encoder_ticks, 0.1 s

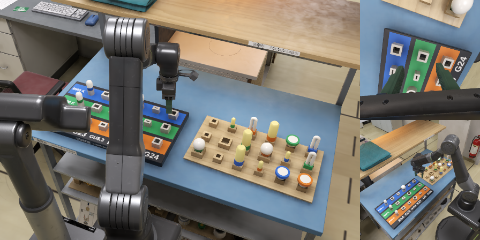R joints -16 38 85 1 57 86, 562 77 1017, 0 1 -100, -94 -34 -1, 59. Torso joints 527. Base. Camera -411 -335 1997, 66 25 -71, 36 -93 1
1867,2479,3011,2054,2698,3022,59,527,0,0,2048

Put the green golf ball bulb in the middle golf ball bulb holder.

1927,2456,3071,2046,2665,2745,59,527,0,0,2048
